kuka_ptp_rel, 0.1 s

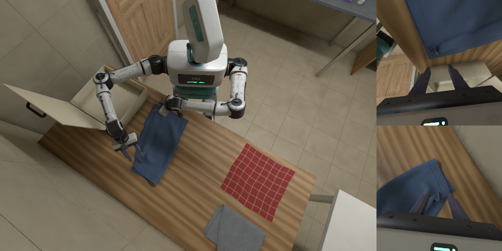R joints 103 64 -97 93 94 -69 4, 571 -335 118, 39 18 -90, 43 -90 1, 57. L joints 105 -4 -98 99 -62 41 157, 242 -243 118, -28 -58 -77, 90 -44 0, 57. Torso joints 269. Base. Camera 714 0 1119, -33 -3 -94, -6 100 -1

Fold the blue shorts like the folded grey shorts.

R: PTP_REL {A1 0.08, A2 -0.07, A3 0.10, A4 0.00, A5 0.02, A6 -0.17, A7 0.08}
L: PTP_REL {A1 0.08, A2 0.07, A3 0.10, A4 0.03, A5 0.10, A6 0.09, A7 -0.01}
